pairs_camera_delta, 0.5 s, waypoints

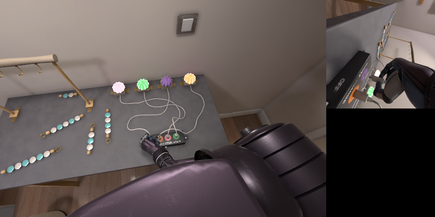R -58 125 681, 5 -55 83, -99 -11 -1, 3, tips 15 27 90, 16 47 92, 5 37 56, -8 35 50, -18 34 45. Base. Head -24 62. Camera 1532, 0 -48 -88

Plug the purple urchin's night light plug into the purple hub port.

position x=+0 y=+8 z=+14 rotation rx=+2.1 ry=-2.3 rz=+1.1 grip=-3 thumb thumb_x=+0 thumb_y=+4 thumb_z=-1 index index_x=+1 index_y=-4 index_z=-2 middle middle_x=+0 middle_y=+0 middle_z=+0 ring ring_x=+0 ring_y=+0 ring_z=-1 little little_x=+0 little_y=+0 little_z=+0 | base forward=+0 left=+0 turn_left=+0.0
